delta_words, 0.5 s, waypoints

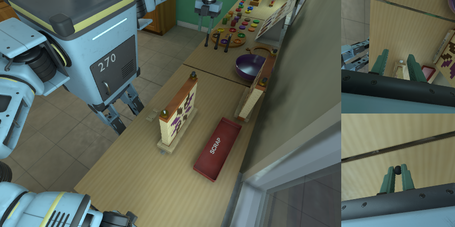R -153 679 -10, 1 100 0, -85 0 52, 15. L 162 389 797, 0 100 0, 86 0 -51, 42. Base. Camera 733, -2 81 58, 100 2 0

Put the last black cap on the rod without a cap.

R right 32 up 129 away 87 tipaway 0 close 15 L right 0 B500500500
